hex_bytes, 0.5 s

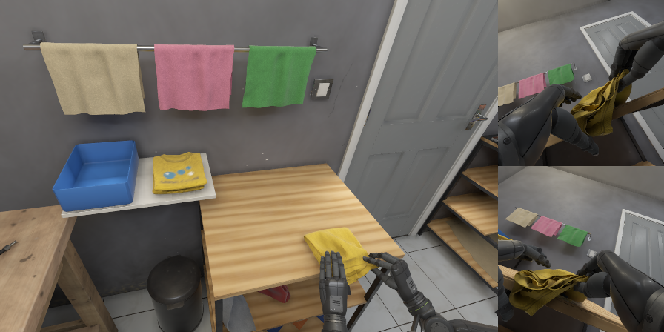R 419 688 483, -61 28 74, -8 -95 30, 0, tips 14 38 126, 22 55 127, 1 50 126, -13 47 121, -28 49 110. L 318 725 472, 18 28 94, 8 95 -30, 96, tips 15 11 123, 21 -101 126, 4 -105 125, -12 -104 122, -28 -99 105. Base. Camera 731, 4 58 81, 100 -6 0

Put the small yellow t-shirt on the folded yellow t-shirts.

800800800800800800FFF8008008008008008008008008008008008008008008008227B17C88008008002467FF7C38097FE85880580184D7FF8018478008018A6834800800800
